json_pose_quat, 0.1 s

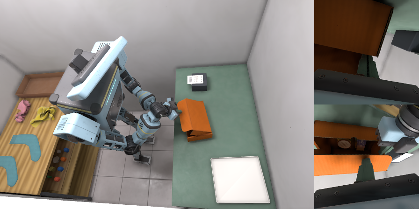R 482 45 170, 46 41 -79, -67 75 0, 0. L 502 143 103, 94 33 -9, -33 94 0, 3. Base. Camera 652 -474 1229, -26 45 -85, 96 20 -19
{"right": {"position": [0.482, 0.045, 0.170], "rotation": [0.304, -0.338, 0.883, 0.114], "gripper": 0.000}, "left": {"position": [0.502, 0.143, 0.103], "rotation": [0.665, -0.124, 0.728, 0.113], "gripper": 0.003}, "base": [0.000, 0.000, 0.000]}

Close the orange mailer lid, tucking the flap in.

{"right": {"position": [0.479, 0.044, 0.188], "rotation": [0.303, -0.337, 0.884, 0.114]}, "left": {"rotation": [0.664, -0.126, 0.728, 0.114], "gripper": 0.004}}
